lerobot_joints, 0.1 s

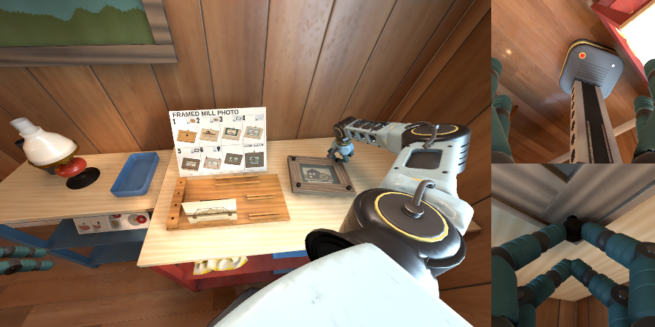R joints 81 90 -112 64 76 -55 -15, 308 -763 61, -4 -43 -90, 100 -2 -3, 10, tips 18 -13 129, 19 14 130, -19 3 130, -19 -6 130. L joints 105 72 -91 121 -79 99 -22, 392 279 267, 0 0 -100, 32 -95 0, 112, tips 19 66 131, 19 -66 131, -19 -66 131, -19 66 131. Torso joints 758. Base. Head -36 46. Camera 116 -47 619, 56 -41 -72, -59 -81 0
{"right_j1.pos": 80.9, "right_j2.pos": 90.5, "right_j3.pos": -111.5, "right_j4.pos": 64.1, "right_j5.pos": 76.4, "right_j6.pos": -55.0, "right_j7.pos": -14.6, "right_grip.pos": 9, "right_thumb_x.pos": 18.1, "right_thumb_y.pos": -12.6, "right_thumb_z.pos": 129.0, "right_index_x.pos": 18.6, "right_index_y.pos": 13.8, "right_index_z.pos": 129.7, "right_middle_x.pos": -18.6, "right_middle_y.pos": 2.9, "right_middle_z.pos": 129.8, "right_ring_x.pos": -18.6, "right_ring_y.pos": -6.0, "right_ring_z.pos": 129.9, "left_j1.pos": 105.1, "left_j2.pos": 72.5, "left_j3.pos": -90.8, "left_j4.pos": 121.3, "left_j5.pos": -79.0, "left_j6.pos": 99.2, "left_j7.pos": -21.8, "left_grip.pos": 100, "left_thumb_x.pos": 18.6, "left_thumb_y.pos": 66.1, "left_thumb_z.pos": 131.0, "left_index_x.pos": 18.6, "left_index_y.pos": -66.1, "left_index_z.pos": 131.0, "left_middle_x.pos": -18.6, "left_middle_y.pos": -66.1, "left_middle_z.pos": 131.0, "left_ring_x.pos": -18.6, "left_ring_y.pos": 66.1, "left_ring_z.pos": 131.0, "t1.pos": 757.8, "forward.pos": 0.0, "left.pos": 0.0, "turn_left.pos": 0.0, "pan.pos": -36.3, "tilt.pos": 46.4}

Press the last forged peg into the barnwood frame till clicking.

{"right_j1.pos": 78.7, "right_j2.pos": 87.8, "right_j3.pos": -113.3, "right_j4.pos": 60.4, "right_j5.pos": 79.5, "right_j6.pos": -51.7, "right_j7.pos": -15.3, "right_grip.pos": 0, "right_thumb_x.pos": 19.1, "right_thumb_y.pos": 17.5, "right_thumb_z.pos": 109.0, "right_index_x.pos": 18.6, "right_index_y.pos": -31.1, "right_index_z.pos": 90.8, "right_middle_x.pos": -18.6, "right_middle_y.pos": -38.4, "right_middle_z.pos": 87.2, "right_ring_x.pos": -18.6, "right_ring_y.pos": 36.4, "right_ring_z.pos": 88.2, "left_j1.pos": 105.2, "left_j2.pos": 71.8, "left_j3.pos": -90.8, "left_j4.pos": 121.1, "left_j5.pos": -78.9, "left_j6.pos": 99.3, "left_j7.pos": -21.4, "left_grip.pos": 100, "left_thumb_x.pos": 18.6, "left_thumb_y.pos": 66.1, "left_thumb_z.pos": 131.0, "left_index_x.pos": 18.6, "left_index_y.pos": -66.1, "left_index_z.pos": 131.0, "left_middle_x.pos": -18.6, "left_middle_y.pos": -66.1, "left_middle_z.pos": 131.0, "left_ring_x.pos": -18.6, "left_ring_y.pos": 66.2, "left_ring_z.pos": 131.0, "t1.pos": 757.4, "forward.pos": 0.0, "left.pos": 0.0, "turn_left.pos": 0.0, "pan.pos": -36.3, "tilt.pos": 46.4}
